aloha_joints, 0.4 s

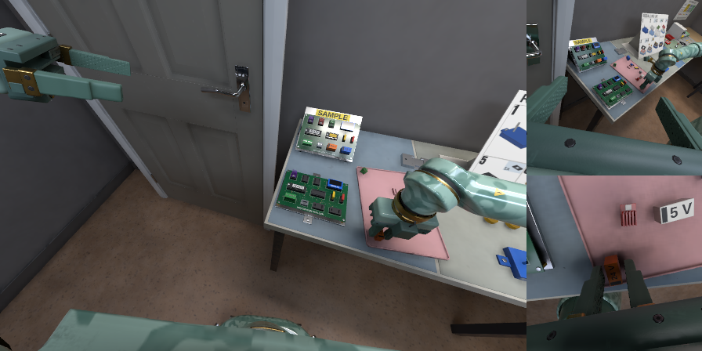R joints 79 63 -93 125 -138 94 43, 373 -267 30, -1 0 -100, -11 -99 0, 26. L joints 21 79 11 124 -68 65 -41, 418 247 373, 38 -85 -37, -87 -46 16, 110. Torso joints 308. Base. Camera 153 7 514, 61 6 -79, 10 -100 0
[0.374, 1.387, 0.198, 2.167, -1.189, 1.141, -0.713, 1.00, 1.370, 1.103, -1.629, 2.186, -2.404, 1.640, 0.742, 0.24, 0.308, 0.000, 0.000, 0.000]

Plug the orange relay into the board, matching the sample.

[0.374, 1.387, 0.196, 2.167, -1.188, 1.141, -0.713, 1.00, 1.361, 1.105, -1.626, 2.177, -2.397, 1.623, 0.739, 0.00, 0.308, 0.000, 0.000, 0.000]
